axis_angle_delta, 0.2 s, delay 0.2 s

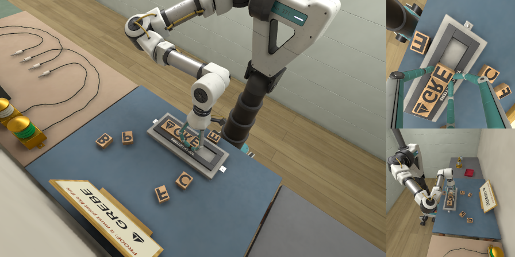R 397 -28 58, 8 1 -100, 99 11 8, 39, tips 0 -54 199, 10 6 199, -10 6 199. Base. Camera 760 207 779, -48 -32 -81, -68 73 11

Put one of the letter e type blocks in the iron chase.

position: 0.3 -0.3 -1.2; rotation: -0.14 0.99 0.01 4.6; gripper: 2.4; thumb: 0.0 1.1 0.0; index: -0.3 -0.7 -0.2; middle: 0.3 -0.7 -0.2
base: 0.0 0.0 0.0
